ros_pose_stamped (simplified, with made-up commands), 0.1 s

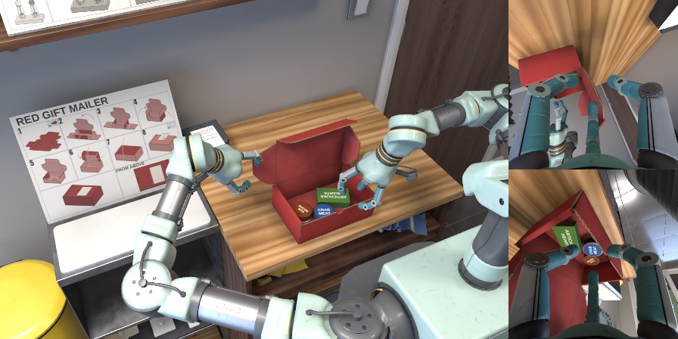R 418 -48 117, 23 24 -94, -54 84 8, 50, tips 0 -33 147, 28 16 146, -29 17 147. L 558 197 174, 30 -64 -71, 90 43 0, 50, tips 0 33 146, 28 -16 146, -28 -17 147. Base. Camera -223 509 981, 66 -28 -69, -40 -92 -1
right_pose: {position: {x: 0.4183, y: -0.0483, z: 0.1174}, orientation: {x: -0.273, y: 0.947, z: 0.086, w: 0.147}}
right_gripper: {position: 0.0496}
right_thumb: {thumb_x: 0.0000, thumb_y: -0.0329, thumb_z: 0.1470}
right_index: {index_x: 0.0281, index_y: 0.0162, index_z: 0.1463}
right_middle: {middle_x: -0.0285, middle_y: 0.0168, middle_z: 0.1468}
left_pose: {position: {x: 0.5577, y: 0.1970, z: 0.1736}, orientation: {x: 0.494, y: 0.780, z: -0.204, w: 0.324}}
left_gripper: {position: 0.0497}
left_thumb: {thumb_x: 0.0000, thumb_y: 0.0329, thumb_z: 0.1464}
left_index: {index_x: 0.0282, index_y: -0.0165, index_z: 0.1464}
left_middle: {middle_x: -0.0284, middle_y: -0.0167, middle_z: 0.1469}
base: {forward: 0.0000, left: 0.0000, turn_left: 0.000}

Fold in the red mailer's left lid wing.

right_pose: {position: {x: 0.4185, y: -0.0482, z: 0.1112}, orientation: {x: -0.273, y: 0.947, z: 0.086, w: 0.147}}
right_gripper: {position: 0.0486}
right_thumb: {thumb_x: 0.0000, thumb_y: -0.0309, thumb_z: 0.1470}
right_index: {index_x: 0.0272, index_y: 0.0158, index_z: 0.1468}
right_middle: {middle_x: -0.0271, middle_y: 0.0159, middle_z: 0.1468}
left_pose: {position: {x: 0.5576, y: 0.1971, z: 0.1735}, orientation: {x: 0.494, y: 0.780, z: -0.204, w: 0.324}}
left_gripper: {position: 0.0501}
left_thumb: {thumb_x: 0.0000, thumb_y: 0.0330, thumb_z: 0.1463}
left_index: {index_x: 0.0281, index_y: -0.0164, index_z: 0.1465}
left_middle: {middle_x: -0.0283, middle_y: -0.0167, middle_z: 0.1470}
base: {forward: 0.0001, left: -0.0001, turn_left: 0.000}
